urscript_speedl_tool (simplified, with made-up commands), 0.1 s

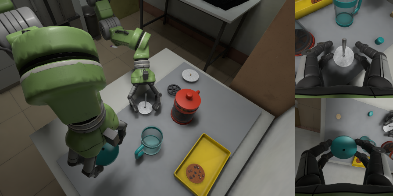R -87 386 132, 0 100 0, 49 0 87, 54, tips 19 -35 146, 18 35 147, -18 35 146, -18 -36 146. L 13 557 357, 11 66 -74, -99 0 -14, 57, tips 18 36 147, 18 -36 146, -18 -36 147, -18 36 146. Base. Camera 600, 3 81 59, 100 -4 0

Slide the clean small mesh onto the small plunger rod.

right: speedl(in_tool([0.000, 0.000, 0.000, 0.00, 0.00, 0.00]), a=5)
right: rq_move(175)
right: set_thumb([0.000, 0.000, 0.000])
right: set_index([0.000, 0.000, 0.000])
right: set_middle([0.000, 0.000, 0.000])
right: set_ring([0.000, 0.000, 0.000])
left: speedl(in_tool([0.000, 0.000, 0.000, 0.00, 0.00, 0.00]), a=5)
left: rq_move(133)
left: set_thumb([0.000, 0.028, 0.000])
left: set_index([0.000, -0.031, 0.001])
left: set_middle([0.000, -0.032, -0.008])
left: set_ring([0.000, 0.027, -0.005])
set_base([0.000, 0.000, 0.00])
